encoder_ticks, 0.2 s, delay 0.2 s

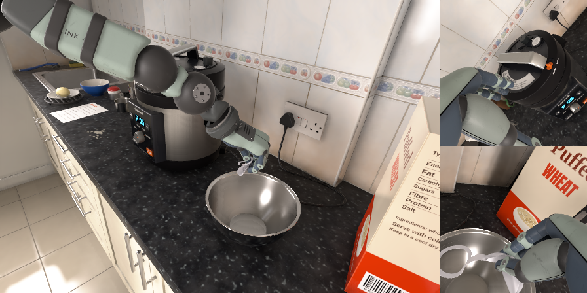R joints 132 0 -32 79 -9 -13 55, 652 -422 202, 31 13 -94, 54 -84 6, 0, tips 13 32 105, 18 41 105, 3 38 106, -10 38 102. L joints 165 -18 42 49 67 -66 -25, 468 -32 496, 0 0 -100, -100 0 0, 81, tips 13 10 103, 18 -89 104, 3 -89 105, -11 -90 102. Torso joints 786. Camera 291 -688 490, 61 62 -50, 73 -68 5
3548,2045,1679,2951,1945,1897,2676,0,13,32,105,18,41,105,3,38,106,-10,38,102,3927,1838,2524,2608,2811,1301,1764,81,13,10,103,18,-89,104,3,-89,105,-11,-90,102,786

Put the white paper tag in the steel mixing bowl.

3511,2068,1669,2959,1951,1939,2655,0,18,68,82,15,19,92,4,27,98,-10,38,102,3928,1841,2525,2610,2812,1302,1763,81,13,10,103,18,-89,104,3,-89,105,-11,-90,102,786
